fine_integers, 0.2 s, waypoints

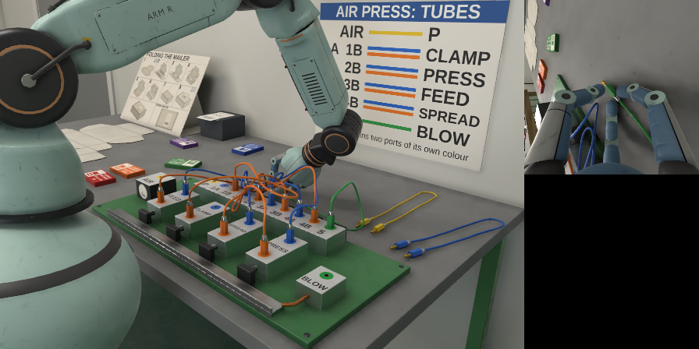R 534 -52 6, 19 71 -68, -19 -65 -73, 20, tips 0 -20 147, 15 9 146, -14 9 146. Base. Camera -350 -575 406, 79 51 -34, 54 -84 0
53406,-5163,634,-22993,3169,-1300,1990,0,-1974,14682,1463,885,14558,-1450,889,14582,0,0,0

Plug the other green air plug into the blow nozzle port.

53466,-4885,-165,-22976,3170,-1280,3431,0,-1993,14688,2263,1785,14958,-2085,1657,14900,-1,19,0
